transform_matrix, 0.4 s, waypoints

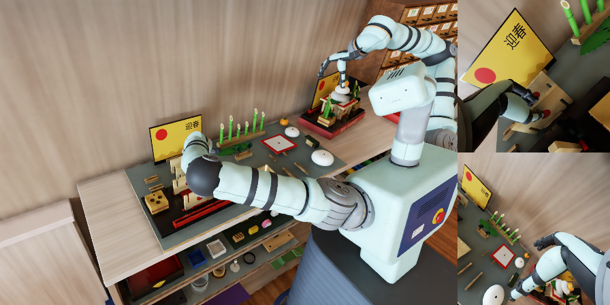R 431 -88 1209, 0 0 -100, 100 0 0, 81, tips 13 -10 103, 18 89 104, 3 90 105. L 611 367 869, 3 -1 -100, -100 -1 -3, 3, tips 13 -31 105, 20 -47 106, 5 -48 105. Base. Camera -137 696 1584, 65 -44 -62, -53 -85 5
right matrix: -0.002 1.000 -0.001 0.431 1.000 0.002 -0.001 -0.088 -0.001 -0.001 -1.000 1.209; gripper: 0.081; thumb: 0.013 -0.010 0.103; index: 0.018 0.089 0.104; middle: 0.003 0.090 0.105
left matrix: 0.005 -1.000 0.026 0.611 -1.000 -0.005 -0.006 0.367 0.006 -0.026 -1.000 0.869; gripper: 0.003; thumb: 0.013 -0.031 0.105; index: 0.020 -0.047 0.106; middle: 0.005 -0.048 0.105
base: 0.000 0.000 0.000

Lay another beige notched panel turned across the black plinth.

left matrix: 0.005 -1.000 0.026 0.611 -1.000 -0.005 -0.006 0.367 0.006 -0.026 -1.000 0.877; gripper: 0.000; thumb: 0.014 -0.043 0.102; index: 0.019 -0.044 0.104; middle: 0.005 -0.042 0.103
